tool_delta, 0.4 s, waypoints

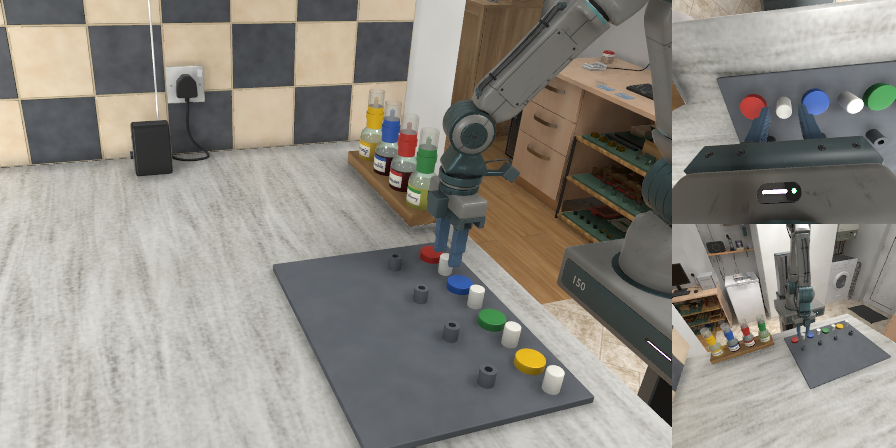R 222 551 946, 0 100 0, 34 0 -94, 40. Camera 603, 3 47 88, 100 -6 0

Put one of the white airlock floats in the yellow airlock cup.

R500500502
